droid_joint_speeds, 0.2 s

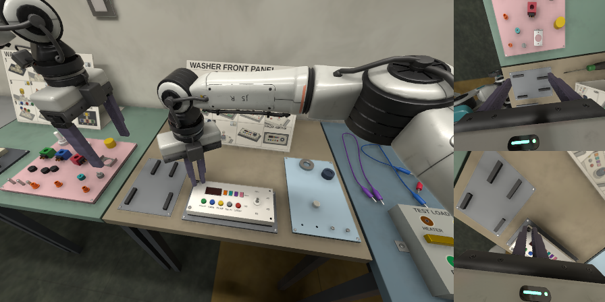R joints 98 -6 -99 73 -80 83 -128, 441 96 49, 0 0 -100, 43 -90 0, 13. L joints 126 53 -120 98 -69 87 -57, 462 305 148, 0 0 -100, 99 -10 0, 101. Torso joints 278. Base. Camera 151 3 450, 71 3 -70, 4 -100 0

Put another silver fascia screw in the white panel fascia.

[-0.08, 0.03, 0.10, 0.01, -0.10, 0.06, -1.86, 0.90, 0.00, 0.00, 0.00, 0.00, 0.00, 0.00, 0.00, 0.21, 0.000, 0.000, 0.000, 0.00]
